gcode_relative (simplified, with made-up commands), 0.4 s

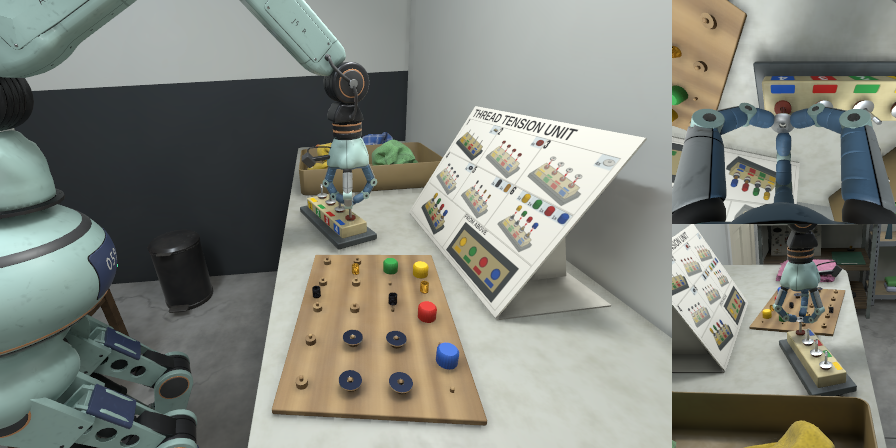R 548 -76 844, 0 1 -100, 51 86 1, 21, tips 0 -20 132, 15 8 132, -15 8 132. Camera 237 -686 1118, 37 83 -43, 90 -43 -5

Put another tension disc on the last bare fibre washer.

G91 G1 X0.2 Y-0.2 Z-3.3 A0.0 B0.0 C0.0 S5.8
